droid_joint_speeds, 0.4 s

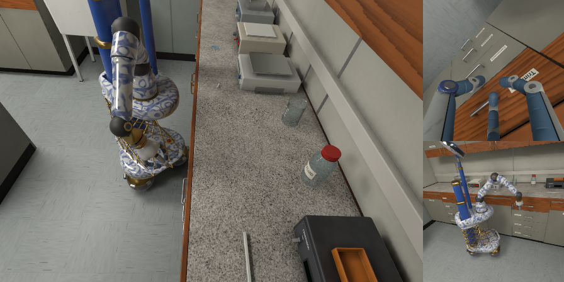R joints 32 36 -9 99 44 55 -131, 511 -209 627, 31 38 -87, 39 78 48, 28, tips 0 -26 145, 17 10 144, -18 10 144. Torso joints 367. Camera 987 -502 1402, -42 51 -75, 71 70 8

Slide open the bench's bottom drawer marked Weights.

[0.26, 0.67, 0.21, -0.39, 0.36, -0.12, -0.19, 0.70, 0.000, 0.000, 0.000, 0.000, 0.000, 0.000, 0.000, 0.000, 0.000, 0.000]
